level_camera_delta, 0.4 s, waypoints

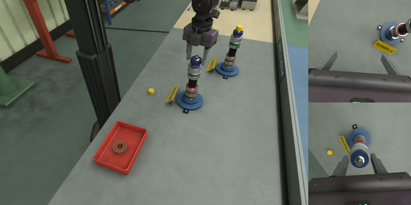R 155 431 659, 0 100 0, 81 0 -59, 54. L 274 456 1055, 34 94 1, 2 0 -100, 110. Base. Camera 1477, -1 71 70, 100 1 0

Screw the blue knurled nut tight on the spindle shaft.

R500499499500398500460 L500500500500500500500 B500500500
